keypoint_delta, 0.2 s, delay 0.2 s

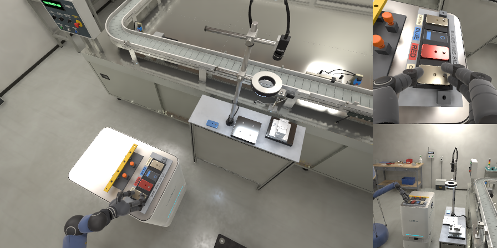R -352 1108 192, 37 76 53, 89 -13 -43, 45, tips 0 -36 175, 15 22 175, -15 40 178. Base. Camera 1111, -6 86 50, 100 7 0

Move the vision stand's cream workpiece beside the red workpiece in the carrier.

R500502499513499494487503506t500509498i500500500m500486497 B500500500
